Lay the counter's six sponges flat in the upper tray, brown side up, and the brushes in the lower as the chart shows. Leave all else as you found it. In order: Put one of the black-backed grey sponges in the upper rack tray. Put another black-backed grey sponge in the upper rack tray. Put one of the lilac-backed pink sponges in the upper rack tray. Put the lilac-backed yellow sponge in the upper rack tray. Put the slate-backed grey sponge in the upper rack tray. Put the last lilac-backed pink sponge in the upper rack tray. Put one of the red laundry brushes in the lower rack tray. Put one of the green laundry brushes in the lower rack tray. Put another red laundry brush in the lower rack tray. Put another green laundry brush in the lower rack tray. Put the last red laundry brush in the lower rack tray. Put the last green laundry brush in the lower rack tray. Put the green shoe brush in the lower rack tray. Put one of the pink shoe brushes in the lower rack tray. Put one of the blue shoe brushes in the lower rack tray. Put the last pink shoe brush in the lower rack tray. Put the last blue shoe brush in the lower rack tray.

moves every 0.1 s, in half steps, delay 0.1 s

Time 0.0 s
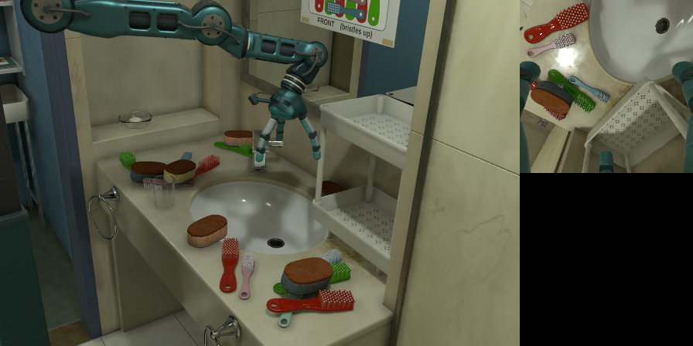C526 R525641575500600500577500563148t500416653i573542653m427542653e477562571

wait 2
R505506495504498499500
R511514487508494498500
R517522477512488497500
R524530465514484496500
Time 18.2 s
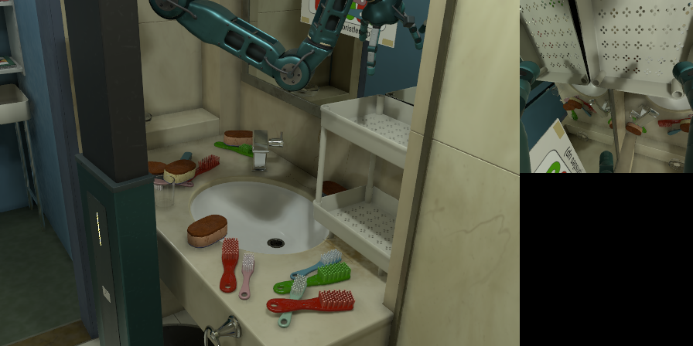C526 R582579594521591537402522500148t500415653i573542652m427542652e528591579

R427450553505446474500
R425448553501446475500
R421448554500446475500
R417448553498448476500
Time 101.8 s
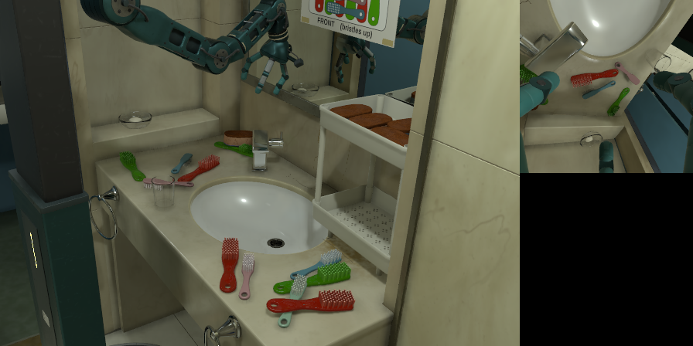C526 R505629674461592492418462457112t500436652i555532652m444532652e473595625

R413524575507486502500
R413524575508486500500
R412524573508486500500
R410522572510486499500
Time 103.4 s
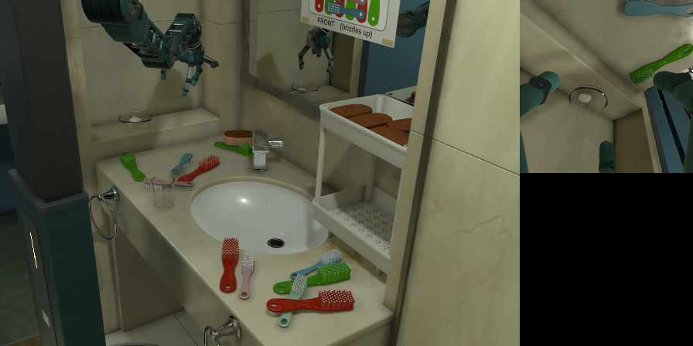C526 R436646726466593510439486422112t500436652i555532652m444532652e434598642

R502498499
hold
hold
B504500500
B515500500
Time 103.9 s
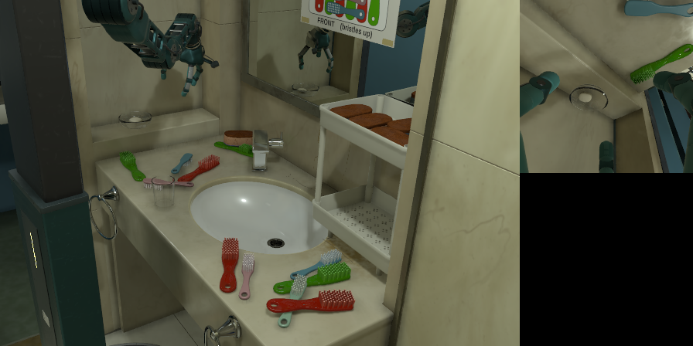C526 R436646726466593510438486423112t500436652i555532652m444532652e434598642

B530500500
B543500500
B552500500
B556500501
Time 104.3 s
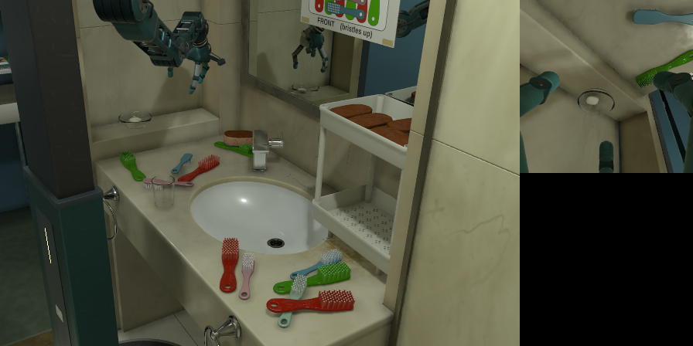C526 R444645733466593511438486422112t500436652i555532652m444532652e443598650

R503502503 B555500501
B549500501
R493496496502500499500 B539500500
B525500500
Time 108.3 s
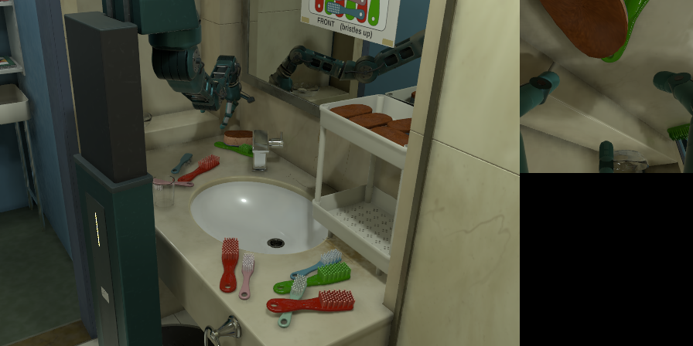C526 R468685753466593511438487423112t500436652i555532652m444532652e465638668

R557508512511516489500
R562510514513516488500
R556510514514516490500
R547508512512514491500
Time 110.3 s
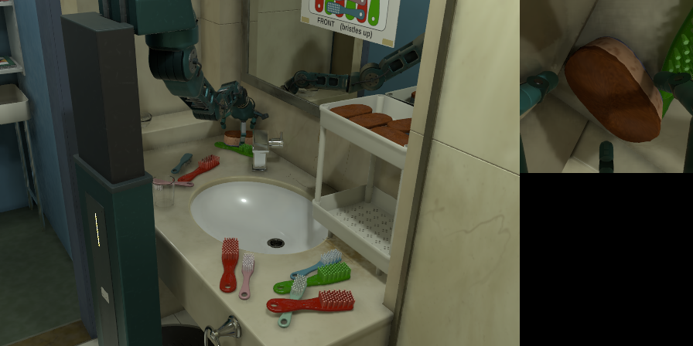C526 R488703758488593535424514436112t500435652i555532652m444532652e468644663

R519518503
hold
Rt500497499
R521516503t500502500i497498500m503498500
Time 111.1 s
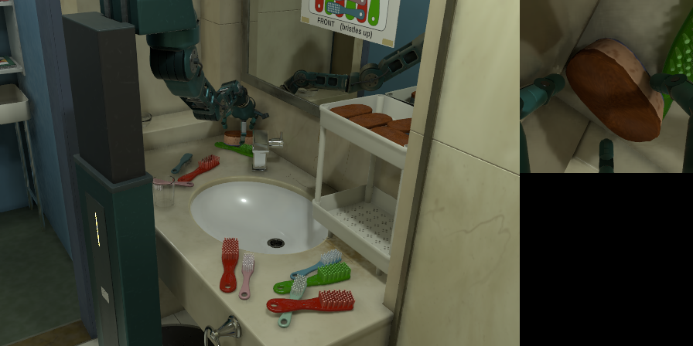C526 R488702758488593535424513437098t500444654i550529653m449529653e468644663

R510492497492498510500t500492499i504503500m496502500
R505498495494496508500t500486499
R503506495495496505500t500483498
R505512497t500488498
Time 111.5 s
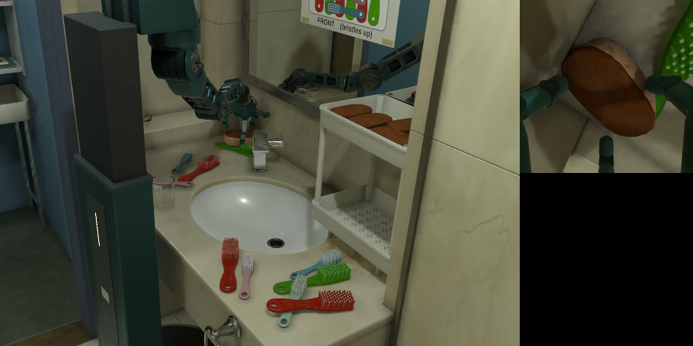C526 R488701757484594532425510435098t500443653i550529653m450529653e469644663

R506518500t500491498
R509524502
Rt500497499
R509510502t500499500
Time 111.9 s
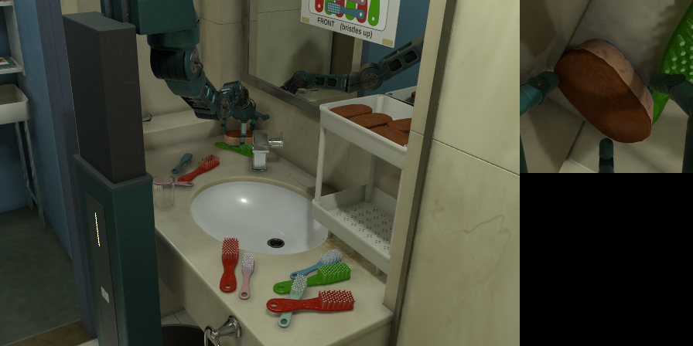C526 R487704757485594532425510434106t500435652i551530653m448530653e469644663

hold
Rt500501500
hold
Rt500501500i501501500
Rt500501500i501501499
Rt500501500
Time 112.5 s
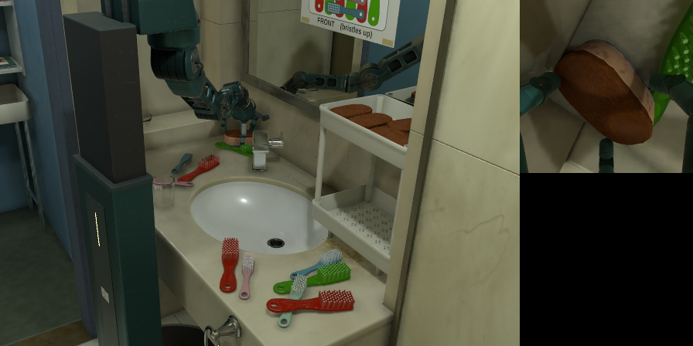C526 R487704757485594532425511435105t500438652i552530653m448530653e468644663

hold
R506506500
hold
R506498500t500496500i504502500m497502500
R507484502t500495500
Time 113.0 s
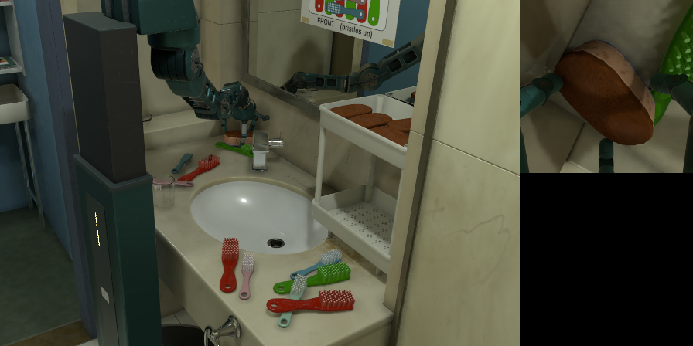C526 R488704757485594532425510435104t500440652i552530652m448530653e469644663

R507472502497498503500
R505464503499494498500t500495499i501500500
R505470503498488494500
R503484503495484491500i499500500
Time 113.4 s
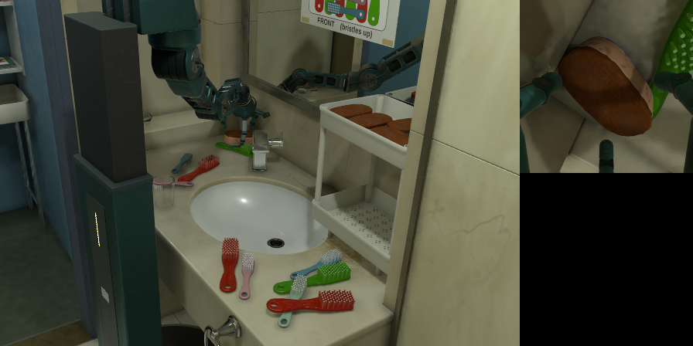C526 R488700757484594530426509433109t500438653i555532652m446531653e469644663

R501494504495484491500t500496499
R498498507495484489500
R498500507495482489500
R496500507497482488500t500499499
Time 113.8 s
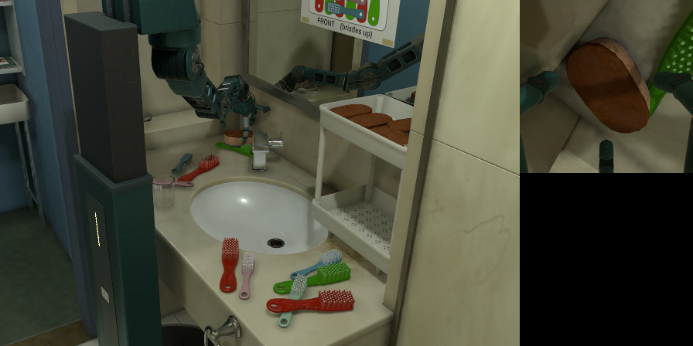C526 R488699757489596526435513425111t500435652i555532652m446531653e468643664

R495500505497484488500
R495502505497484488500t500502500
R497508505500486492500t500503501
R499520504501492496500
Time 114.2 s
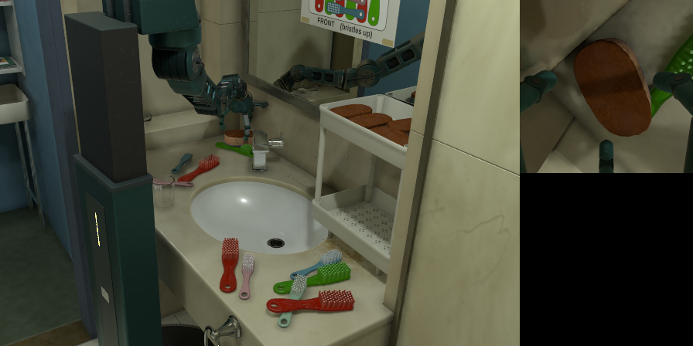C526 R487699758494597523446516417112t500434651i555532652m446531653e468640666

R501528502
R502524501
R500524500
R500516500
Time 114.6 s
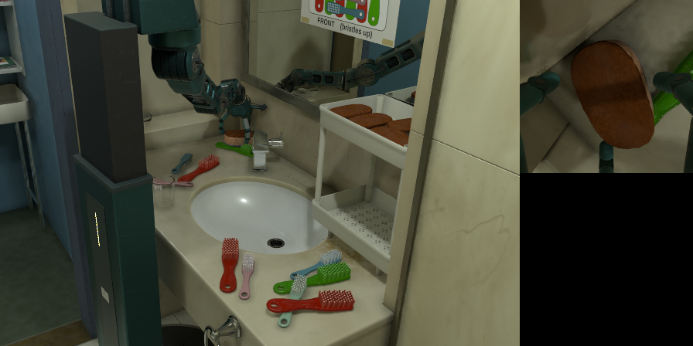C526 R487704759496597523449518416110t500437652i555532652m446531653e467640667

R499502498499498502500
hold
hold
hold
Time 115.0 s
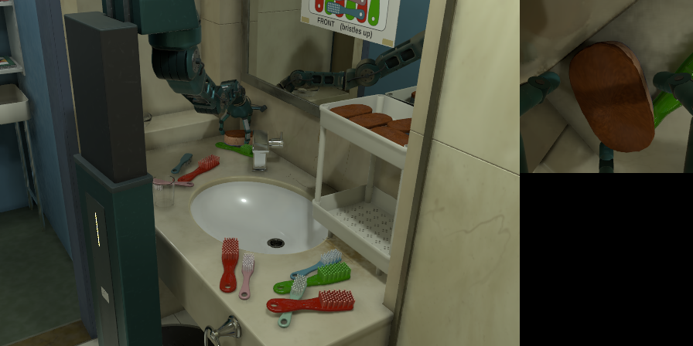C526 R487704759496597523449518416110t500437652i555532652m446531653e467640666

hold
R496500499
R492500500
R489502499498498499500
R491502498
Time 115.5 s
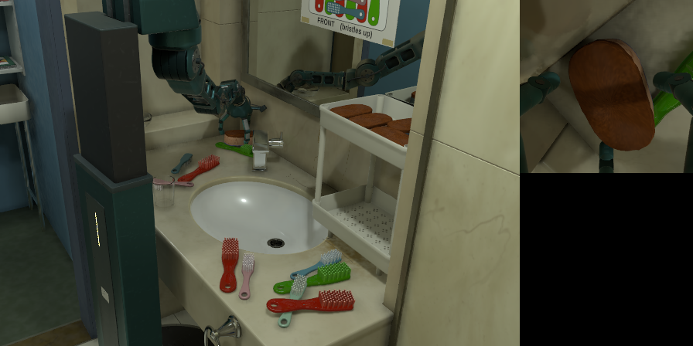C526 R486704759496597523449518416110t500437652i555532652m446531653e467640666

R493502498500498500500
R496504499
R498506499
R500508500
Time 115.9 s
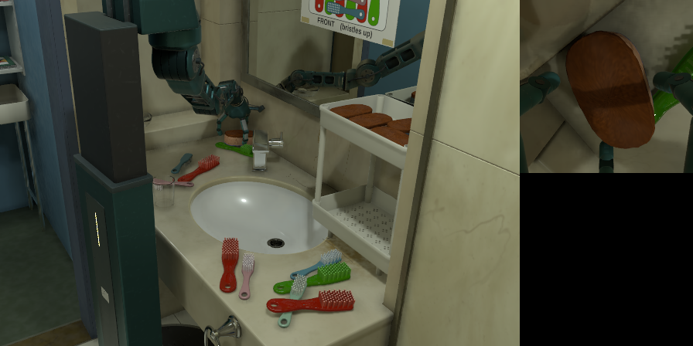C526 R485704758496597523450518415110t500437652i555532652m446531653e466641666

R500510500
R500508500
hold
hold
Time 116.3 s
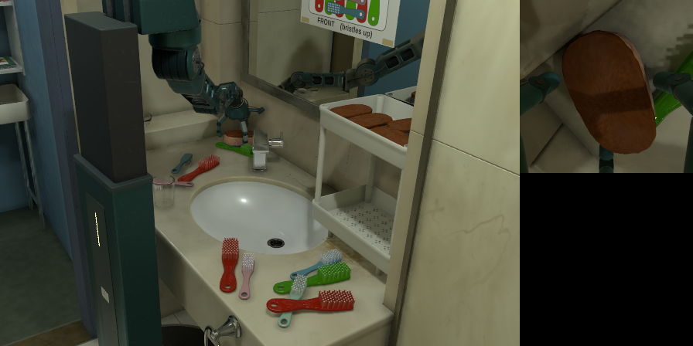C526 R485706758496597523451518415110t500437652i555532652m446531653e466640667

hold
Rt500502500i497498500m501499499
Rt500508500i492495500m506496499
Rt500511500i489494500m510494500
Rt500510500i489494500m511494500
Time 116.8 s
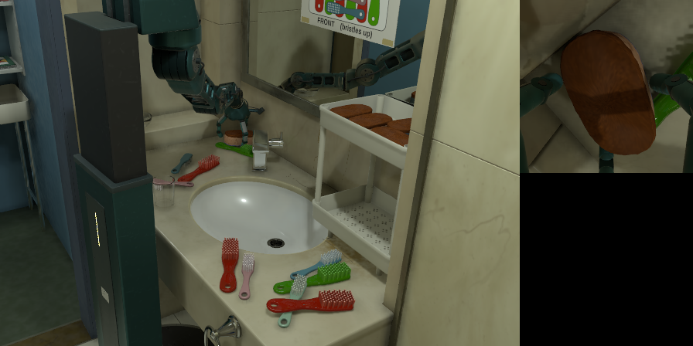C526 R485706758496597522450518415100t500441652i550529652m449529652e466640667

Rt500507500i495497500m505497500
Rt500506500i495497500m504497500
Rt500506500m504498500
Rt500504500
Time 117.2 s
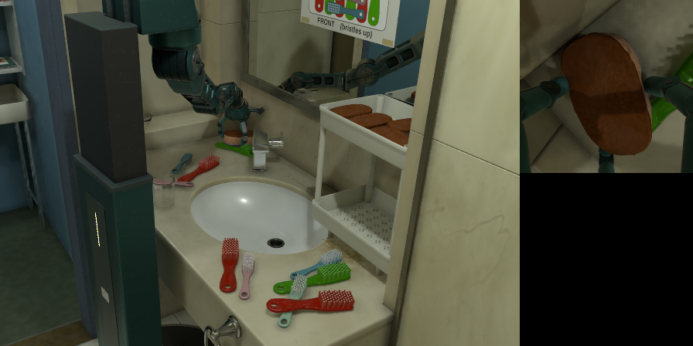C526 R485706758496597523450518415087t500448653i546526652m456526652e466640667

Rt500504500
Rt500501500i499499500m501499500
Rt500505499i493496499m507496499
Rt500510499i487493499m512493499
Rt500513498i483490498m516491497
R499492498t500513498i484490497m515491497
R501486498t500512498i485491497
R501482496t500508499i489494498m509495498
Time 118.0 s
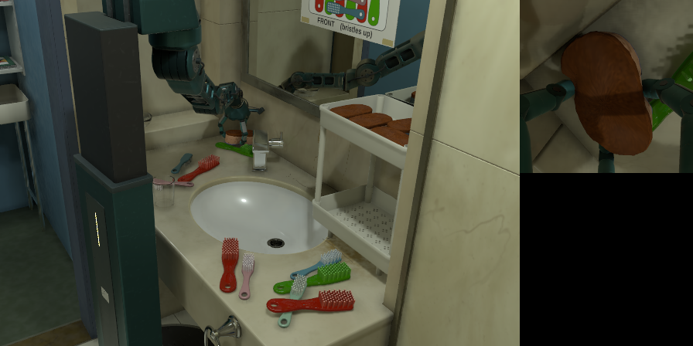C526 R485706758496597523450518415073t500455652i540523652m463522652e466641666

R500480494t500506500i492496500m506496500
R500476494t500504500i494497500m504497500
R500474494t500503500i495497500m503498500
R502474491t500503500i495497500m503498500
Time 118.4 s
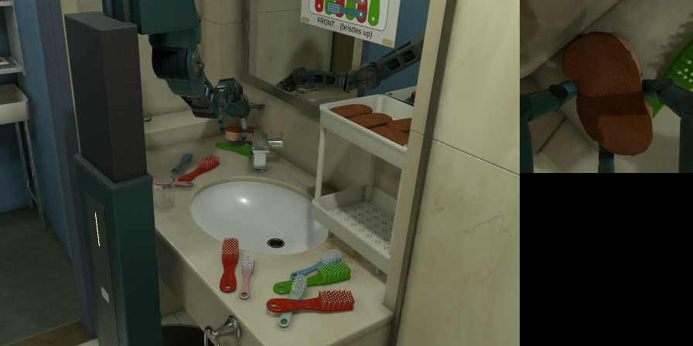C526 R485701757496597523450518415073t500456652i540523653m463522652e466643664

R501476489500502500500t500502500i495497500m503498500
R500476484501504502500i495497499
R500478477501508504500i495497499m503498499
R504474468502510501500i495497499
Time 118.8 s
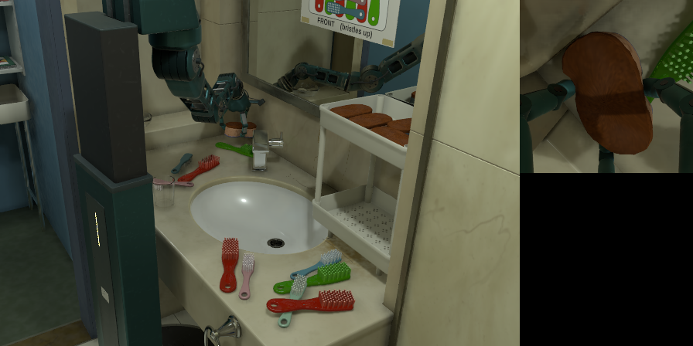C526 R485696755496597523449518416077t500454653i542524653m461523653e466647662

R510470460502512501500t500503499i495497499
R520460451502514499500
R531450446501514498500m504498500
R541444443501514496500
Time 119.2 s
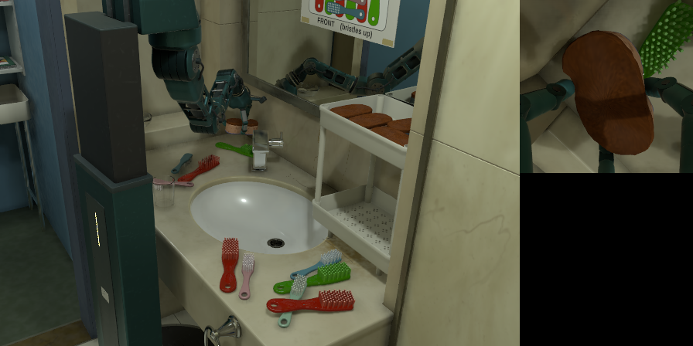C526 R487689746498597526442520421079t500453653i543525653m459523653e465653655

R545442444500514494500t500505499i493496499m506497499
R544444447498512492500t500507499i491495499m508495499
R544450449498512492500i490494499m509495499
R542454449500512494500i491495499m507496499
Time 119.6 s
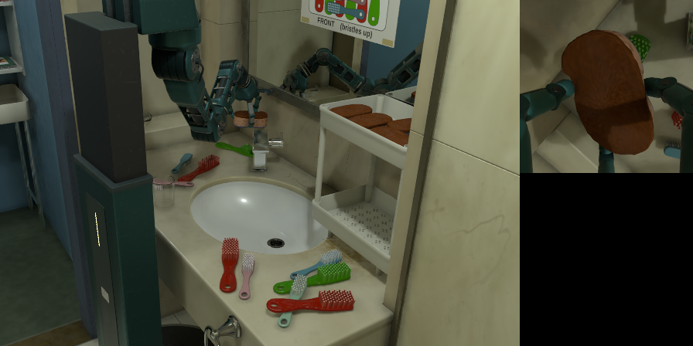C526 R496677734504596527435523428079t500454652i543525653m459523653e467657650

R540458448500512494500t500505500i493496499m506497499
R539464446499514496500t500504500i494497499m505497499
R541470443499516496500t500503500m504498500
R540474442499516498500i495497500
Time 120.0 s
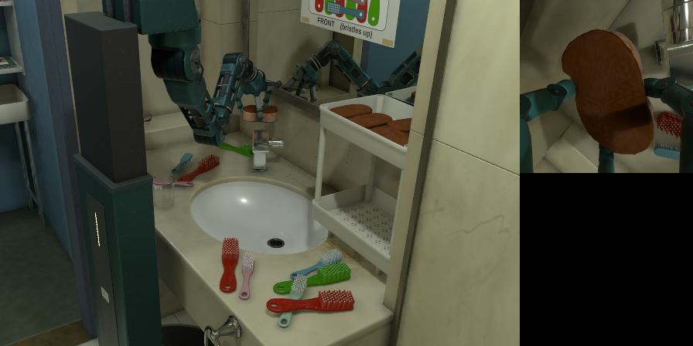C526 R505668723511596527429526434077t500454653i542525653m460523653e470659647

R542476441499516498500
R542478439501516498500m504498499
R541480437501516496500
R543480437501518496500i494497499
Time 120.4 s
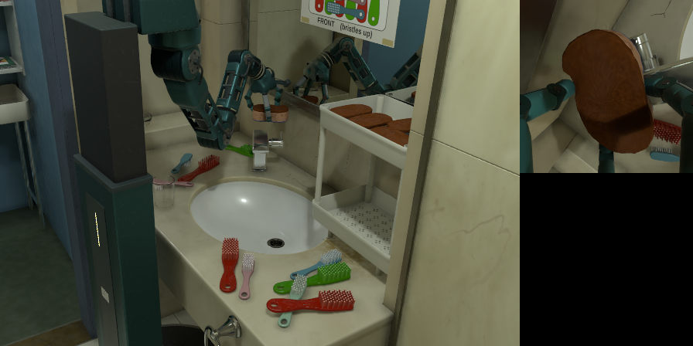C526 R514662710516595526422528444079t500454653i544525653m459523653e473661643

R545480436501518496500
R546480434503518495500t500503499
R546480432502518493500
R546480432502518491500
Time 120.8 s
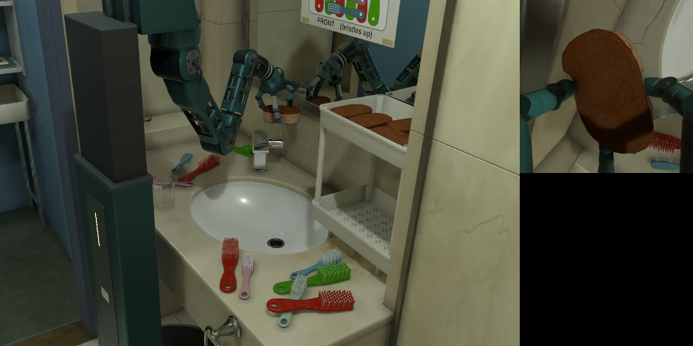C526 R524658695523594525417532455080t500453653i544525653m459524653e477662639

R545480430504518491500t500507499i491495499m508496499
R545480428504520491500t500509499i488493498m510494498
R546478425503520489500
R550478422503520489500t500506499i491495499m508495499
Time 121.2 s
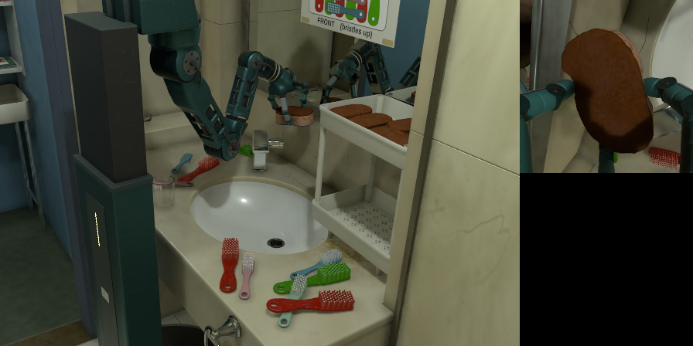C526 R534653680532592524413539468077t500454652i543525653m460523652e480664633

R550476418503522487500t500504500i493496500m506497500
R551474414505524486500i494497500m504498500
R549474414504524484500t500503500i495497500
R540478427503520487500m504498499
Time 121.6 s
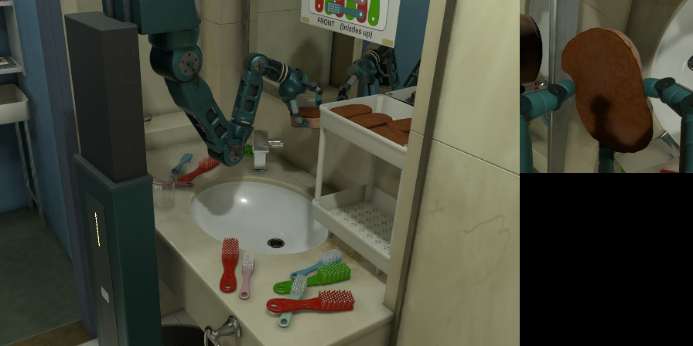C526 R545648662544587521414548484076t500454653i542524653m461523653e484665627

R531484444501514489500t500503499i495497499
R516492469500508494500m503498499
R506496490
Rm504498500
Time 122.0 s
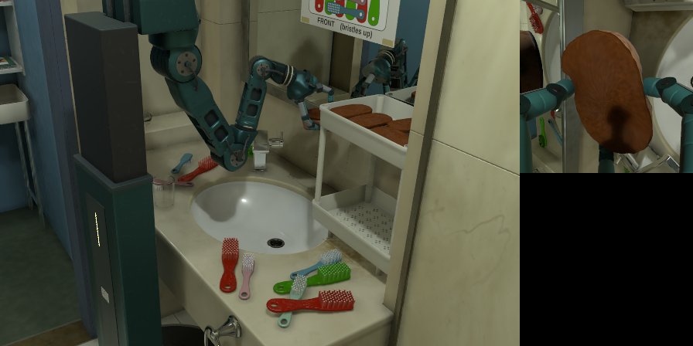C526 R552644649553583517416554494079t500453653i543525653m460523652e486666622

hold
Rt500505499i493496499m506496499
Rt500506499i492495499m508496499
Ri491495499 B496500500
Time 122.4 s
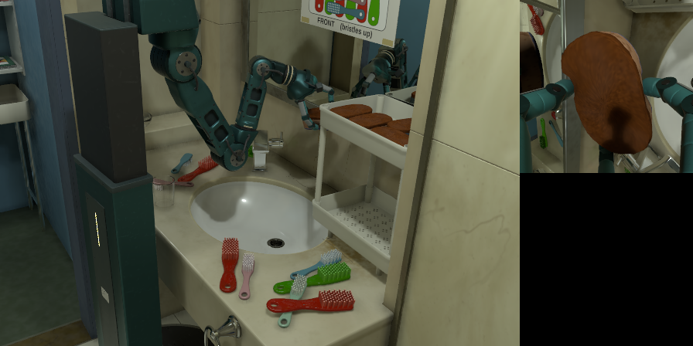C526 R552644649553583517416555494079t500453652i543525653m459523653e486666622

Rt500505500i492496499m506496499 B484500500
Ri493496499 B468500500
Rt500504500i494497500m504497500 B455500500
B450500500
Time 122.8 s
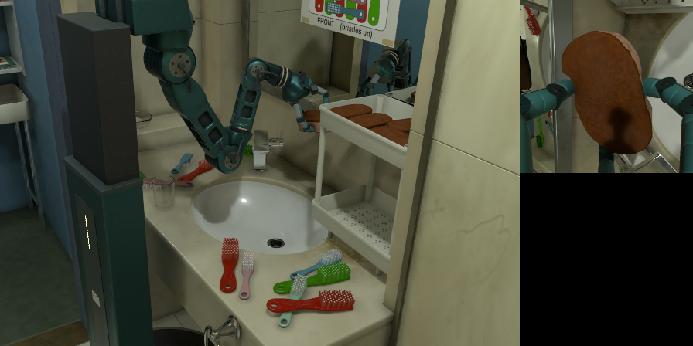C526 R546645644553583517416554494078t500454653i543525653m460523652e481666618

Rm504498500 B453500500
Rt500503499i494497499 B463500500
B478500500
Rm504498499
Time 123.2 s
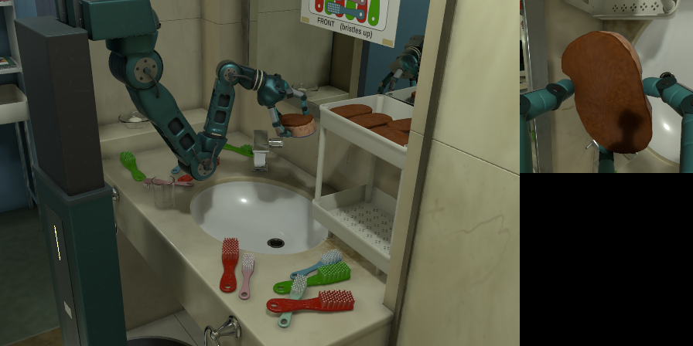C526 R530643631553583518417555494079t500453653i543525653m459523653e465666606

Rt500505500m505497499
Rt500507500i491495499m508496499
Rt500508500i490494499m509495499
Rt500507499
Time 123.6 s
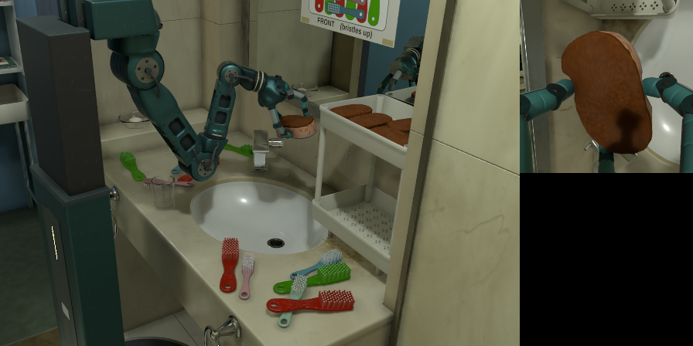C526 R531644632553583517416554494078t500454653i543525653m460523653e464666604

Rt500505499i492496499m506496499
Rt500504499i494496499m505497499
Rt500503499m504498499
Ri495497499
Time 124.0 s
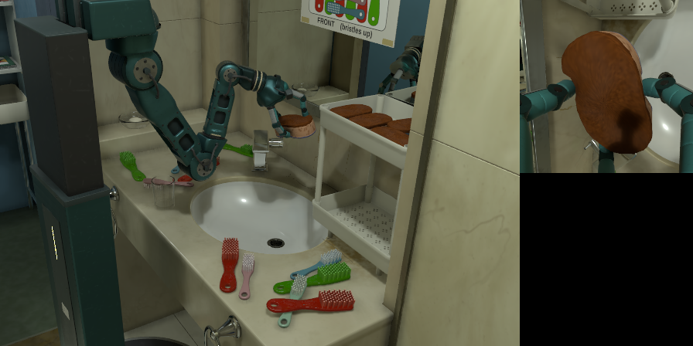C526 R531644632553583517416555494077t500454653i542524653m461523653e464666605

Rt500503500
Rm504498500
R508488500500502500500
R524470504502504499500i495497500
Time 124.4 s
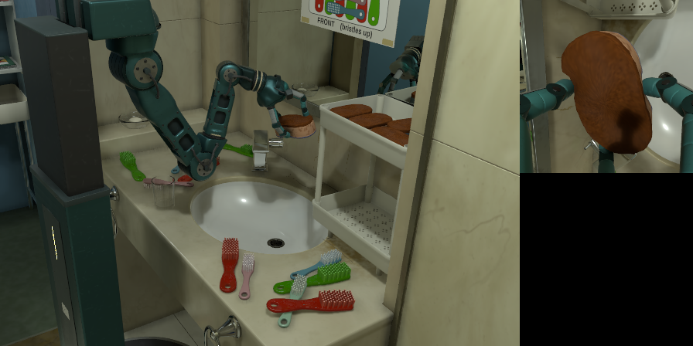C526 R531644631553583517416555494079t500453653i543525653m460523653e464666605

R541450506502508501500
R553432506502510501500
R564416506502512501500t500505499i493496499m506497499
R567410503503512503500t500506499i491495499m507496499
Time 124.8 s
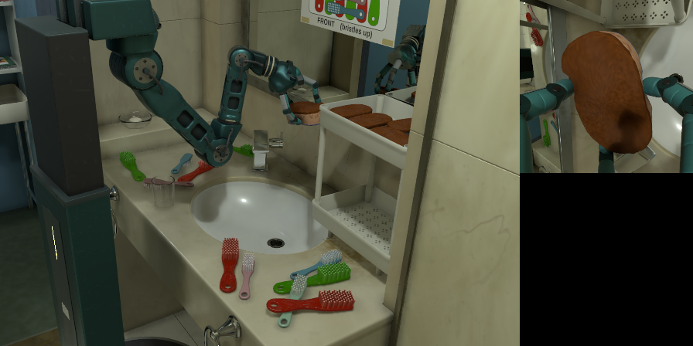C526 R540632633554583515416554501080t500453653i544525653m459524653e475658611

R567412496503512505500
R564422493502512506500
R561436488502510506500t500504499i493496499m505497499
R559446480502510508500i494497499
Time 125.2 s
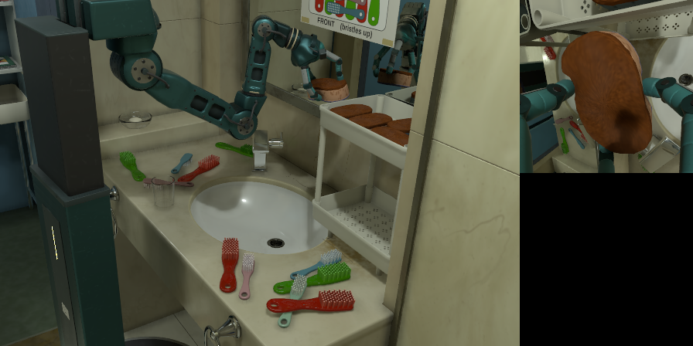C526 R555614632551585512414550509078t500454653i543525653m460523653e492639617

R563454473505512509500m504498499
R571458462505516511500t500504500
R580462451506518513500i495497500
R590466441508518512500
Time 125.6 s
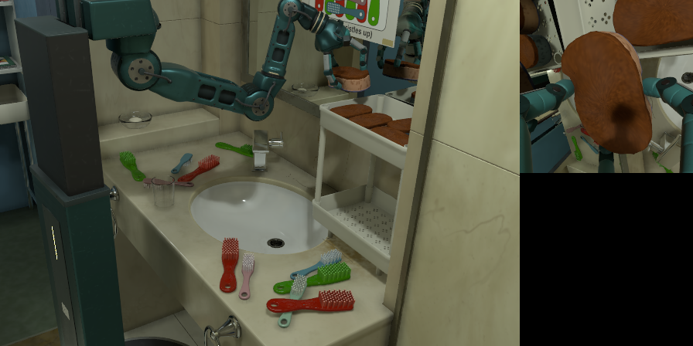C526 R569604625544589509411542519079t500453653i543525653m459524653e503623613

R587474437509516512500
R577484440509514510500t500505499i493496499m506497499
R563494450508512506500t500506499i491495499m507496499
R546502465507510502500
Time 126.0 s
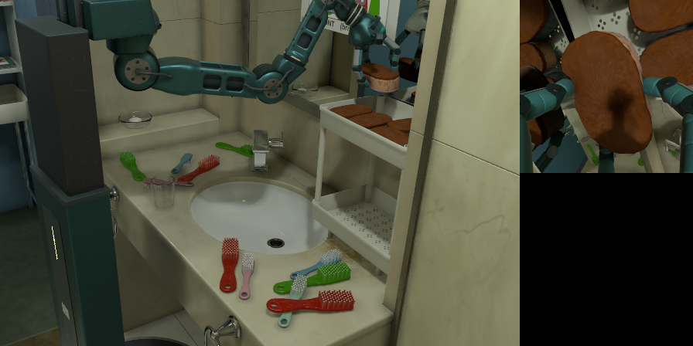C526 R587600612536593510411531532079t500453653i544525653m460523652e512607603

R528504480504506501500
Rt500504500i493496499m505497500
Ri494497499
Rm504498500
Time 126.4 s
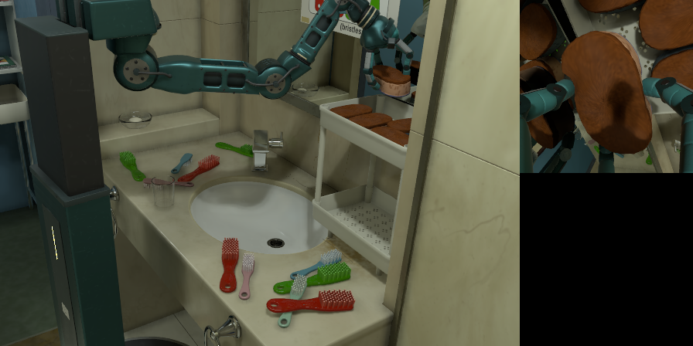C526 R592600608535593511411529536078t500454653i543525653m460523653e514602598

Rt500504499
R508508492504500501500i495497499
R521520480509498504500
R525536477509496504500
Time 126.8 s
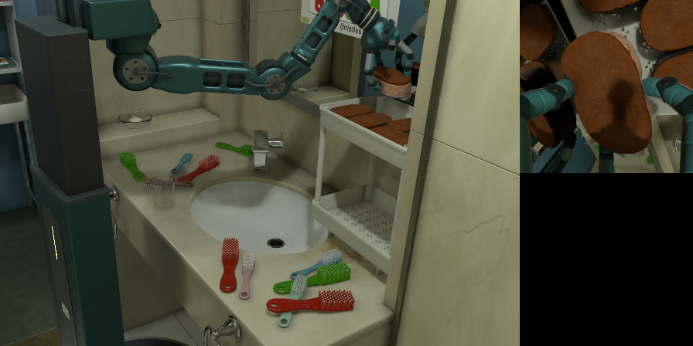C526 R593601607535593513411528536079t500453653i543525653m459523653e514603598

R517552485i494496500
R507560496t500505499i493496499m506497499
R501558502i492495499
R499548502m507496499
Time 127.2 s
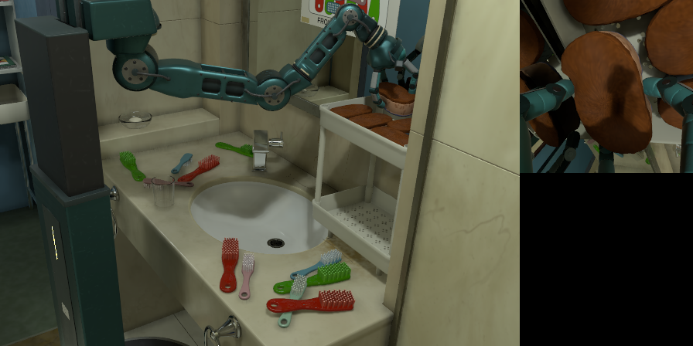C526 R596613604533593517410526536079t500454652i544525653m460523653e514608593

R498538501t500505500m506497500
R499524498t500504500i494496500
R500512500m504498500
hold
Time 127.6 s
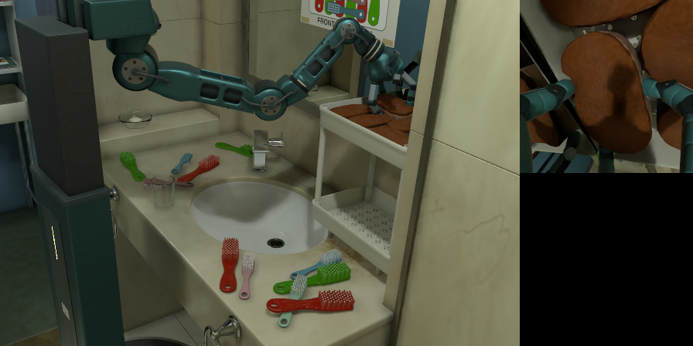C526 R596620605534593517410526536079t500453653i543525653m460523653e513615593

Rt500504500i495497500
hold
Rm504498499
R500500500502500499500t500504499
R499500504
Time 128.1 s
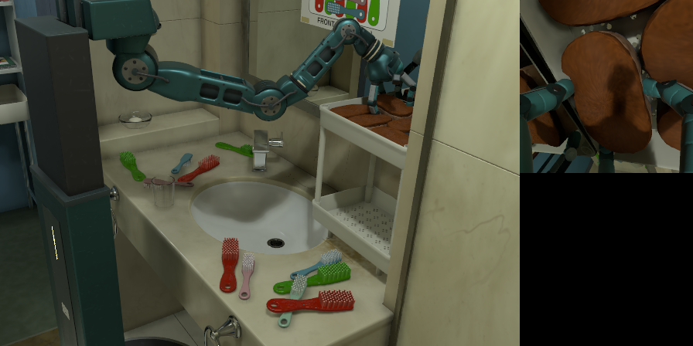C526 R596620605533593517410526536080t500453653i543525653m459524653e512615593

R498500507
R498502509t500505499i493496499m506496499
Rt500507500i491495499m508495499
Ri490494499
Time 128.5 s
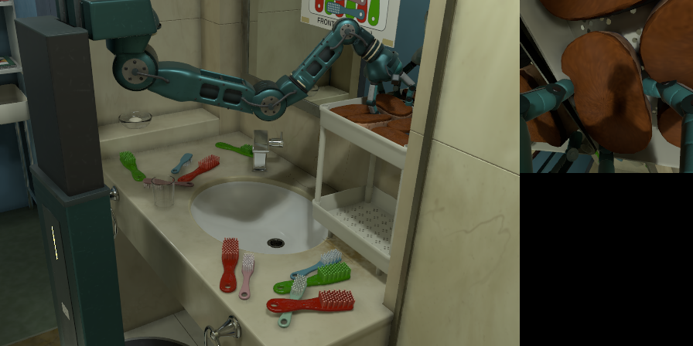C526 R595620606534593517410526536079t500453652i543525653m459523653e512616594

Rt500506499i492495499m507496499
Rt500504499i493496499m505497499
hold
Rt500501500i496498500m502499500
R500498500t500494500i503501500m496503500
Rt500489500i507504500m490506500
R500500500500500500500t500489499i507504499m491505499
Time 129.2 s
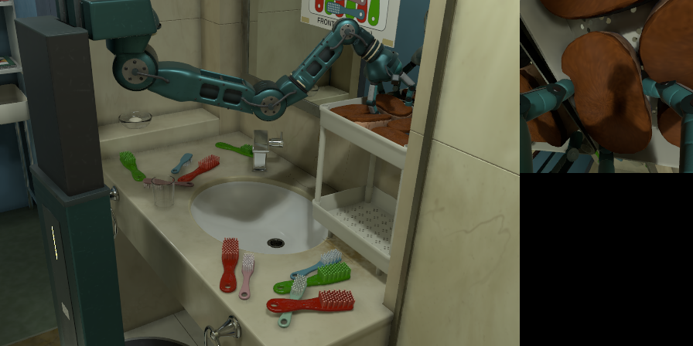C526 R595620606533593517410526536082t500452653i544525653m458524653e512616594

Rt500492499i506504499m492504499
Rt500496500i505503499m493504500
Rt500499500m493504499
Ri503502500m493504500
